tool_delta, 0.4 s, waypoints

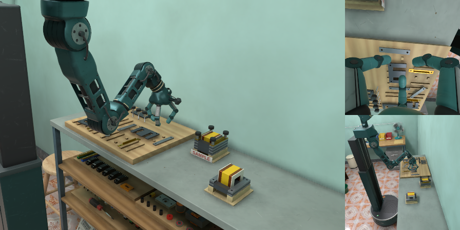R -27 542 1294, 1 100 0, -93 1 -37, 50, tips 0 -36 143, 28 16 137, -28 16 137. Base. Camera 665, 2 36 93, 100 -5 0

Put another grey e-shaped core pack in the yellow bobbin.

R392536500500500463496t500505495i498499498m502499498 B500500500
